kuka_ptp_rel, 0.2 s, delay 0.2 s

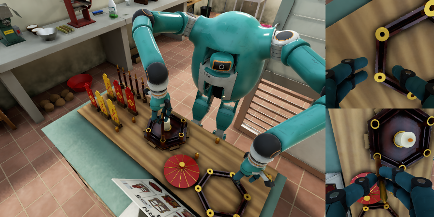R joints 115 41 -103 73 -61 77 58, 536 -91 215, -6 1 -100, -98 17 6, 4, tips 0 -12 146, 12 7 146, -12 10 148. L joints 84 59 -82 79 -87 75 -3, 541 283 83, -1 0 -100, 77 -63 -1, 36, tips 0 27 145, 12 -26 147, -12 -26 147. Torso joints 475. Base. Camera 960 189 776, -60 -39 -70, -52 85 -2

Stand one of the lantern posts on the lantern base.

R: PTP_REL {A1 -1.13, A2 -0.30, A3 -0.35, A4 0.11, A5 -0.69, A6 -1.21, A7 0.08}
R: GRIP(0.0)
L: GRIP(35.8)
